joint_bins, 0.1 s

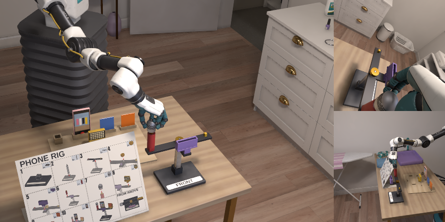R joints 59 36 44 48 -84 -51, 591 -507 285, 0 0 -100, 88 47 0, 29, tips 14 23 124, 23 67 125, 6 67 125, -11 43 56, -22 41 51. Torso joints 454. Base. Camera 1054 -1870 1373, -23 78 -58, 94 32 5

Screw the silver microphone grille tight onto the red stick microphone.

128 128 127 128 129 127 38 128 128 128 128 128 128 128 128 128 128 128 128 128 128 128 128 128 128 128
